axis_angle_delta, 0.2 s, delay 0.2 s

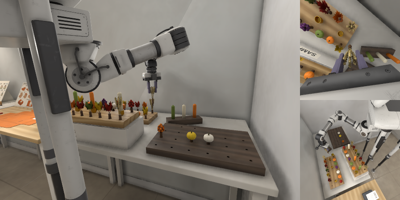R 717 178 211, 0 0 -100, 93 -36 0, 34. Base. Camera 49 -531 382, 65 72 -23, 73 -68 -5

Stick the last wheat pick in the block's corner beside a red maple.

position: -2.0 10.6 1.4; gripper: 3.0
